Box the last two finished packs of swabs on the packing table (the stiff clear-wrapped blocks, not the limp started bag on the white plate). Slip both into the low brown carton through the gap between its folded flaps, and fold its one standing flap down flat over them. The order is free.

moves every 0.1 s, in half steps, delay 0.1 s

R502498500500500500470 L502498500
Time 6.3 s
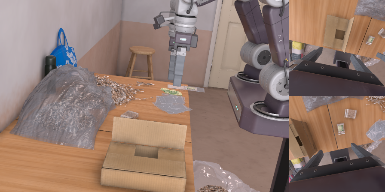C520 R537600598500600500510500600110e595513616 L534583528500600500510500600110e597508532

R494508508500496500500 L500492484
R482524518500488500500 L498482458
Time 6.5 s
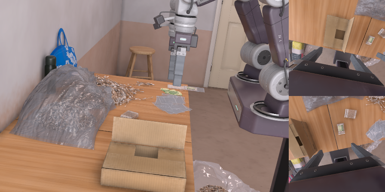C520 R537600598500600500509500600105e595513616 L534583527500600500510500600110e597508532

R466546534500474500500 L494470426
R450566548500460500500 L490460396
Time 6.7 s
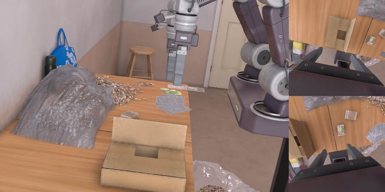C520 R534603601500600500503500600080e593514617 L533580522500600500510500600110e596508531

R438582556500446498500 L490454378
R434588560502436498500 L490452374
